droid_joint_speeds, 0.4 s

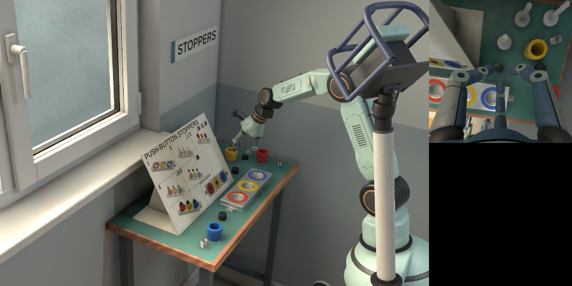R joints 18 13 98 25 38 76, 553 -119 113, 41 8 -91, -29 -93 -21, 29, tips 0 -22 147, 20 11 147, -20 11 147. Torso joints 106. Base. Camera -207 1464 997, 43 -78 -44, -86 -50 5

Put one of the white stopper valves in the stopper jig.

[-0.06, 0.25, -0.35, -0.09, 0.07, 0.15, 0.79, 0.000, 0.000, 0.000, 0.000, 0.000, 0.000, 0.000, 0.000, 0.000, 0.000, 0.000, 0.000, 0.000]
